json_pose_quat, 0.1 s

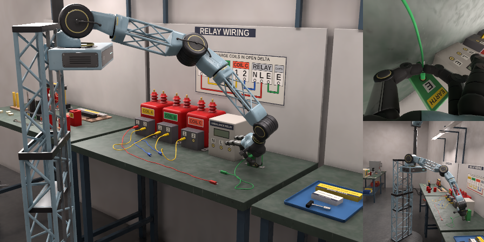R 798 175 54, -18 65 -74, -57 54 62, 0, tips 0 -14 157, 30 115 165, 0 8 159, -30 115 165. Base. Camera 461 -1897 763, 1 97 -24, 100 -1 0
{"arm": {"position": [0.798, 0.175, 0.054], "rotation": [0.029, -0.314, 0.878, 0.361], "gripper": 0.000, "thumb": [0.000, -0.014, 0.157], "index": [0.030, 0.115, 0.165], "middle": [0.000, 0.008, 0.159], "ring": [-0.030, 0.115, 0.165]}, "base": [0.000, 0.000, 0.000]}

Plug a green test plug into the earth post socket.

{"arm": {"position": [0.809, 0.187, 0.056], "rotation": [0.032, -0.317, 0.876, 0.362], "gripper": 0.001, "thumb": [0.000, 0.007, 0.142], "index": [0.030, 0.107, 0.170], "middle": [0.000, -0.024, 0.134], "ring": [-0.030, 0.107, 0.170]}}
